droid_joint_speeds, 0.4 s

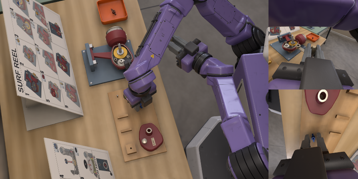R joints 136 25 64 96 99 101 87, 461 -69 25, 0 1 -100, 86 51 1, 24. L joints 151 3 78 118 -124 -50 132, 351 -232 146, 63 -75 -17, -77 -64 0, 16. Torso joints 465. Base. Camera 491 477 1321, -1 -42 -91, -100 8 -3

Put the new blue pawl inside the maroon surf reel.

[0.00, 0.00, 0.00, 0.00, 0.00, 0.01, 0.00, 1.00, 0.00, 0.00, 0.00, 0.00, 0.00, 0.00, 0.00, 1.00, 0.000, 0.000, 0.000, 0.000]
